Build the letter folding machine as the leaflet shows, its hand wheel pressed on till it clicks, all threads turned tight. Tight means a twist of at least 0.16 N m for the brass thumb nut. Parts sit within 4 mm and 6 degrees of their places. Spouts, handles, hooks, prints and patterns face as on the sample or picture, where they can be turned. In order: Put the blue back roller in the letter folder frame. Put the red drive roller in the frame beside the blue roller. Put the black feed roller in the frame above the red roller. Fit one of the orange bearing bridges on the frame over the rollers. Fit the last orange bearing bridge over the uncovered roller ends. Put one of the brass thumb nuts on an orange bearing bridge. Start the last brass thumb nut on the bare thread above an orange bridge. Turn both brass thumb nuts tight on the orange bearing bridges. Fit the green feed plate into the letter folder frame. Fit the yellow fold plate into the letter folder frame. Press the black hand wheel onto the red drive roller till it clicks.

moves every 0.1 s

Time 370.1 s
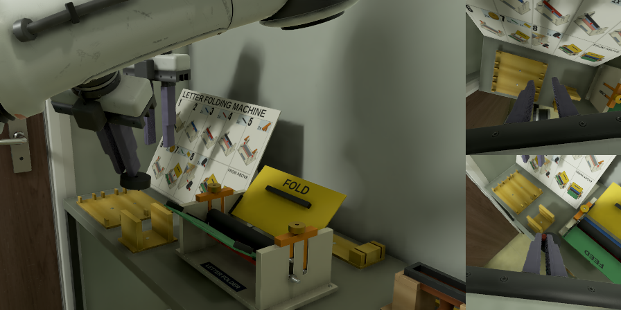C515 R461553434506583556594514469009e514489348 L464561494501600500586500450035e392497472

R515484486501512514500e510501465
R515493486501512514500
R515498486501512514500
R514499486501512514500
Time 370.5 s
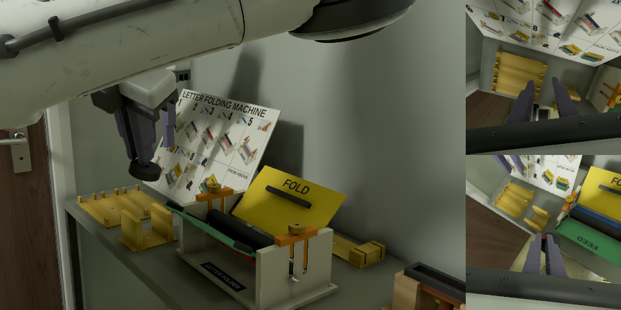C515 R468549428498582557582534454009e518491332 L464561494501600500586500450035e392497472

R515499486501512514500
R515499486500512514500
R515500486500512514500
R515500487500512514500
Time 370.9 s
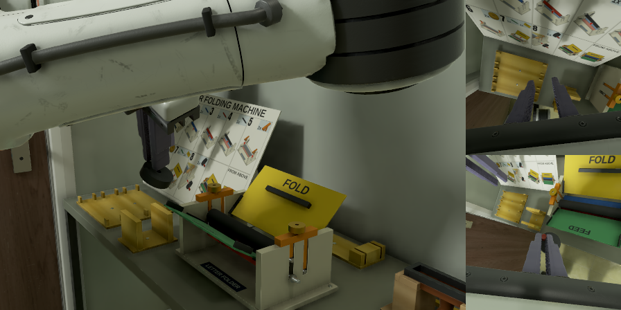C515 R475548422491580559563550441009e520497318 L464561494501600500586500450035e392497472

R516499487500512514500
R517499488500512514500
R517499488500512514500
R517499489499511515500
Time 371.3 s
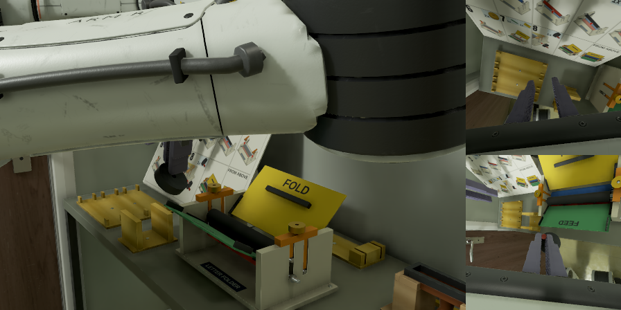C515 R482548416485578561539561431009e518502305 L464561494501600500586500450035e392497472

R517499489499511515500
R519500490499512514500
R519500490498512514500
R519500490498511515500
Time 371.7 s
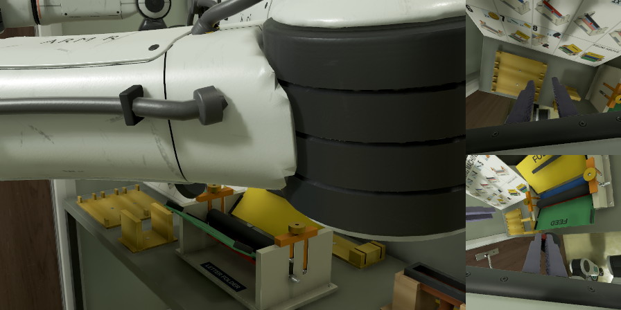C515 R489548412480575563515566426009e516506295 L464561494501600500586500450035e392497472

R520500491498510515500
R520500492498510514500
R520500492497511514500
R521500492496511515500
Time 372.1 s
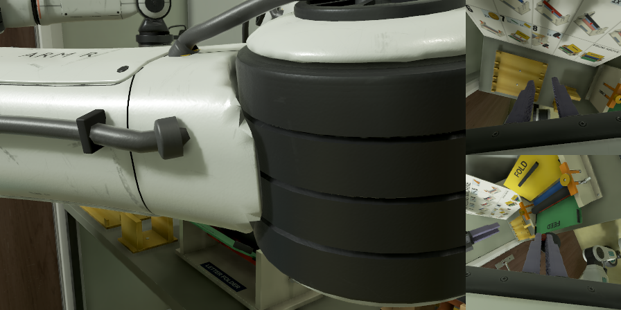C515 R499548408473571564484563424009e513508290 L464561494501600500586500450035e392497472

R522500493497510515500
R522500494497510515500
R522500494496510515500
R522500494496510515500
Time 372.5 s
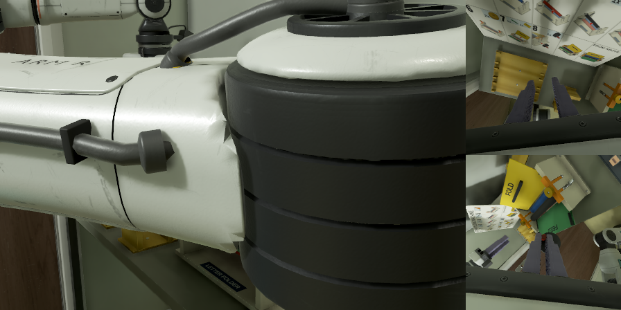C515 R507548405467568565462553425009e512509288 L464561494501600500586500450035e392497472

R522500494496510515500
R522501495496510515500
R523501495497510515500
R523507495497510515500e501499503 Le500501500
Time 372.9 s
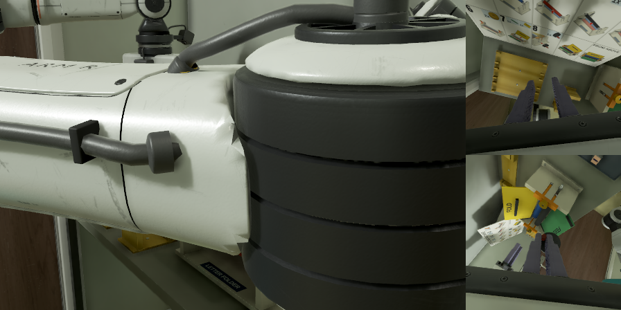C515 R517548403461564567440537429009e513510289 L464561494501600500586500450035e392497472

R523516495496510515500
R522527496496509514500
R518541497496507512500
R515549498497506509500
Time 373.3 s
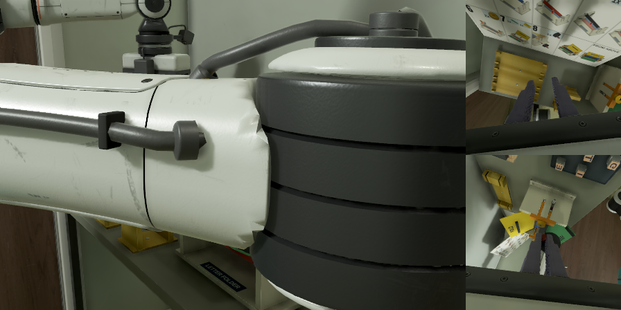C515 R527557401457558569424518437009e515512293 L464561494501600500586500450035e392497472

R512552499497504506500
R508550501498503505500
R503545504499502503500
R500535505499501501500
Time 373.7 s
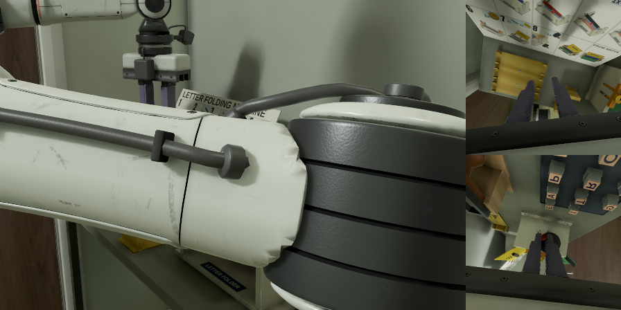C515 R531581401455556569419508441009e517519299 L464561494501600500586500450035e392497472

R498523505499501500500e503505510
R497512503
R499504502
R500501500
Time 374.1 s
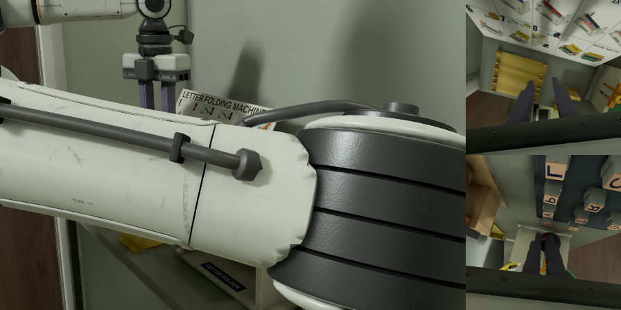C515 R530588403455556569419507442009e517520302 L464561494501600500586500450035e392497472

hold
hold
hold
R499499501
R498498503500500501500
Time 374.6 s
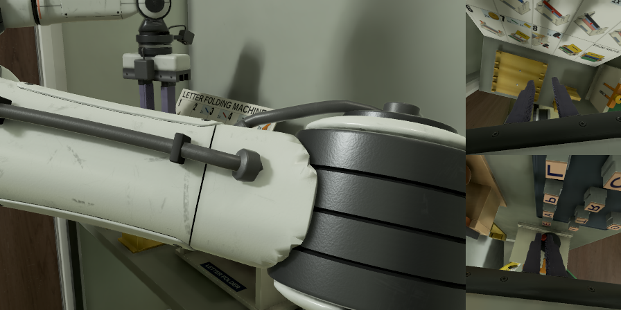C515 R530588403455556569419507442009e517520302 L464561494500600500586500450035e392497472

R497498503
R498499503501499500500
R499499502
hold
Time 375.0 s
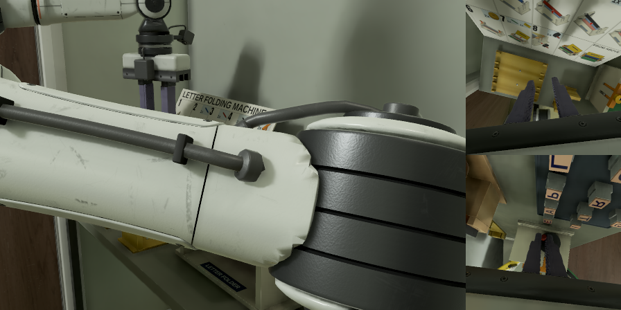C515 R529587404454556569419507441009e518521302 L464561494500600500586500450035e392497472

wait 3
R499501500
R498501502
R496500505
R495500507
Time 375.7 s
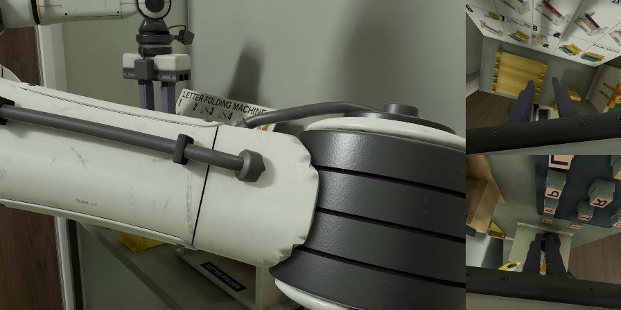C515 R529587405454556569419507441009e518521303 L464561494500600500586500450035e392497472

R494500508
R494500508
R495500507
R494500507
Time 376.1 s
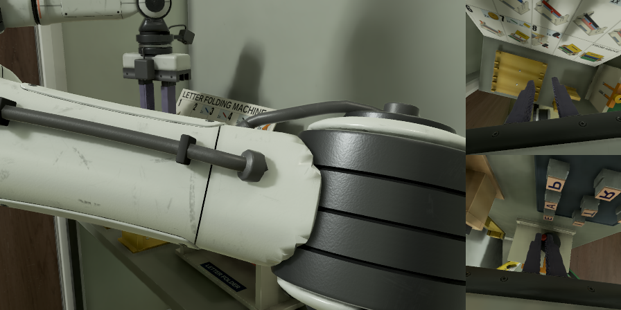C515 R527587407455556569419507442009e518521303 L464561494500600500586500449035e392497472

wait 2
R493500509
R491500511
R489500514
R487500517501500501500
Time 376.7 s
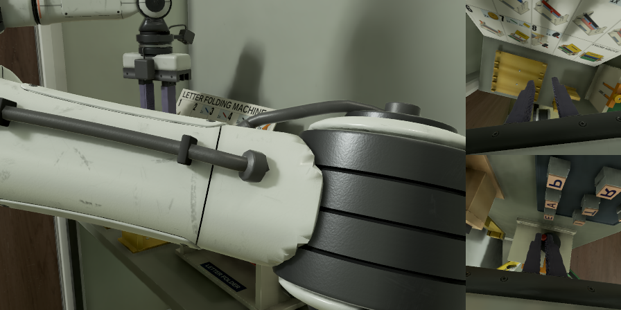C515 R527587407455557569419507442009e518520303 L464561494500600500586500449035e392497472

R485500518
R484500519
R483500520 L499501502
hold
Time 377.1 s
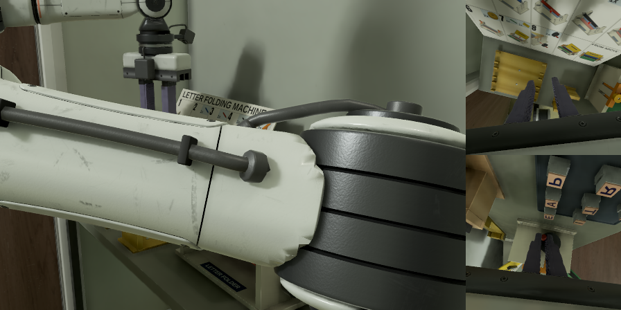C515 R528587407456558569419507442009e518520303 L464560494500600500586500449035e392497472

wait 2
R486500517
R489500512 L500502502
R493500507
R496500502
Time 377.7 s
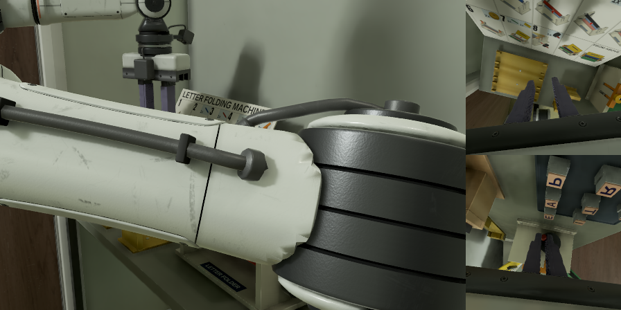C515 R528587407456558569419507442009e518520303 L464561494500600500586500450035e392497472

R499500499
R502500495 L501500499
R502500494
R502500495
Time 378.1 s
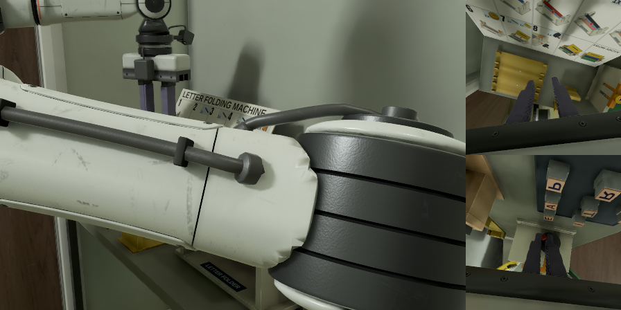C515 R528587407455555570419507442009e518521303 L464561494501600500586500450035e392497472

hold
hold
R501500497
R499500499499500500510
R499500500499499500504 L499500501
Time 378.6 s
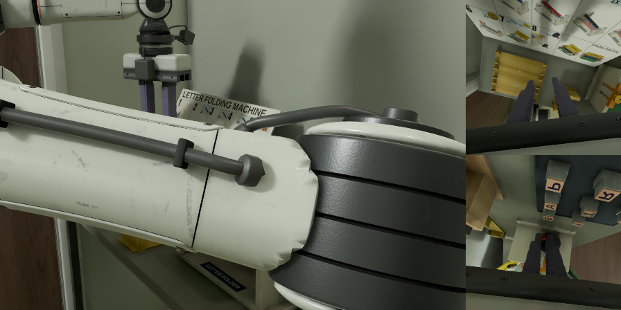C515 R528587406455556570419507442009e518521303 L464561494500600500586500449035e392497472

hold
R500498500
R500498499
R499501498
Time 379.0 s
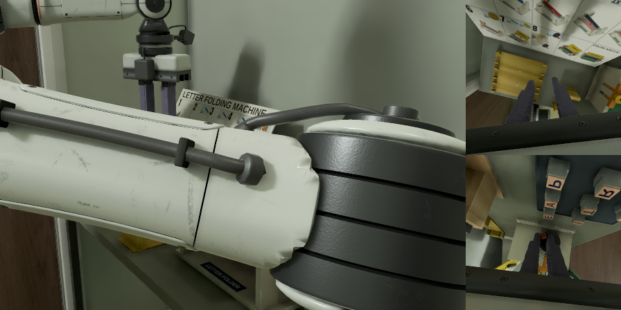C515 R527587406454556569419507441013e518521303 L464561494501600500586500449035e392497472

R497505497
R496507497
R495506496
R495504496
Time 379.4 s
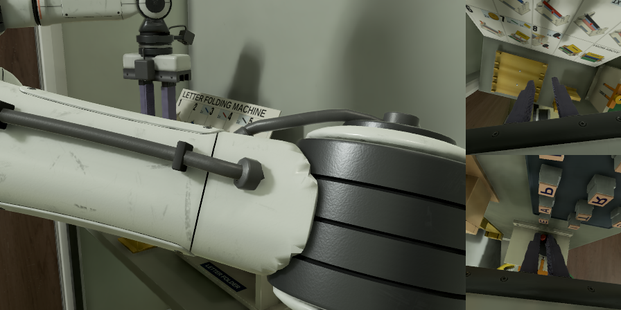C515 R526589405454556569419507441013e517521302 L464561495500600500586500450035e392497472

R494503496
R495501497
R497500497500500500504
hold
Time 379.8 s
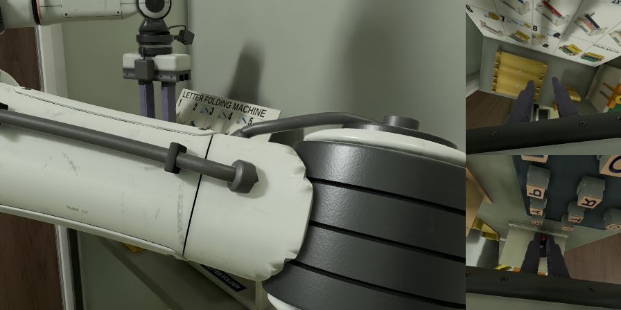C515 R525590404454556569419507441013e517521300 L464561495501600500586500450035e392497472

hold
hold
hold
hold
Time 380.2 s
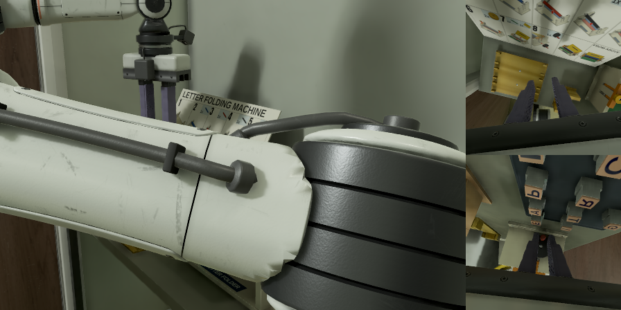C515 R524590404455556569419507441017e517521300 L464561495501600500586500450035e392497472

R502497497
R505492492
R510484485
R514476479
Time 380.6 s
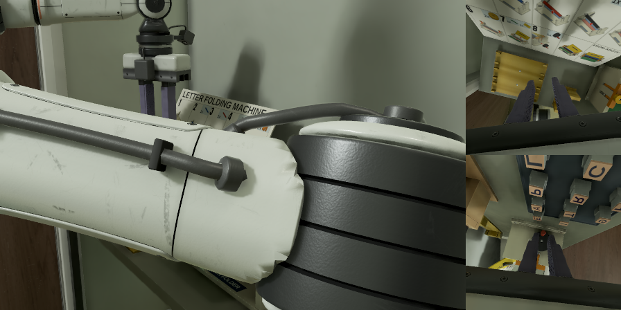C515 R528585399455556569419507441017e516520298 L464561495501600500586500449035e392497472

R514471478
R513471480500500500540
R510478486500500500540
R506487491500500501540
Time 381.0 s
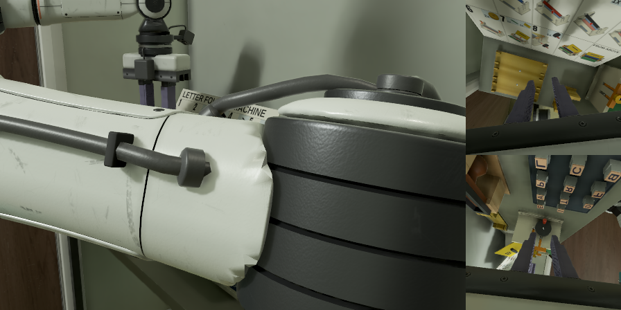C515 R533574391455556569419507442041e514516292 L464561494501600500586500450035e392497472

R502494497500500501540
hold
hold
hold
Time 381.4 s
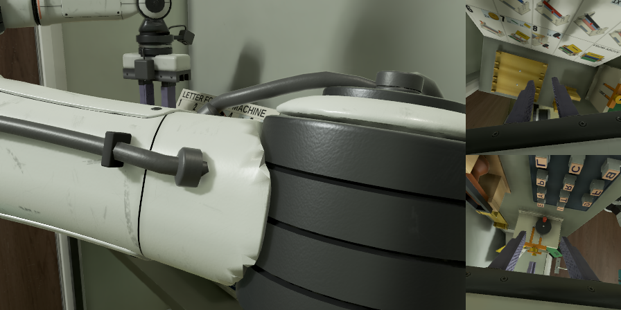C515 R533573391455556569419507442070e514516291 L464561495501600500586500450035e392497472

hold
hold
hold
hold
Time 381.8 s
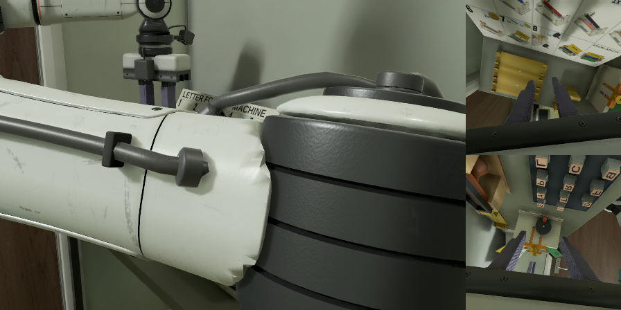C515 R533573391455556569419506442070e514516291 L464561495501600500586500450035e392497472

hold
hold
hold
hold
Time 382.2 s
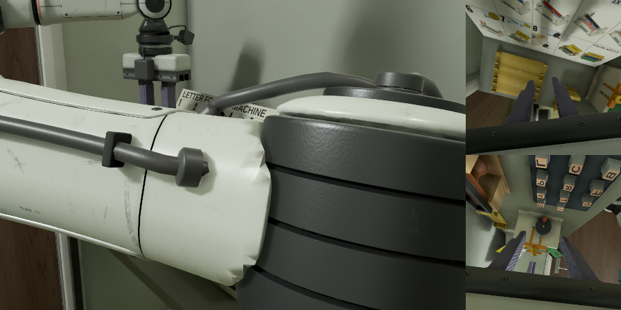C515 R533573391455556569419506442070e514516291 L464561495501600500586500450035e392497472

done
